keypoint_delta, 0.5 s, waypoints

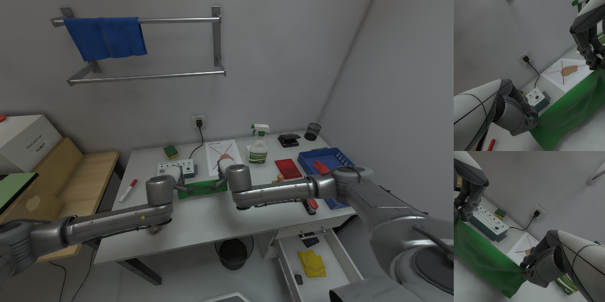R -18 611 478, -6 98 21, -27 -22 94, 0, tips 17 39 135, 27 53 136, 7 56 137, -11 52 131. L -206 612 443, -3 98 22, 10 22 -97, 0, tips 17 -40 135, 25 -53 135, 6 -54 136, -11 -52 132. Base. Head -11 43. Camera 1476, 0 68 73, 100 0 0

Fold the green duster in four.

R500498505499500503500500503t504532486i493482492m498487493r500501501 L498498504502500503502500503t504466485i494518491m500511494r500500500 B500500500 E497499
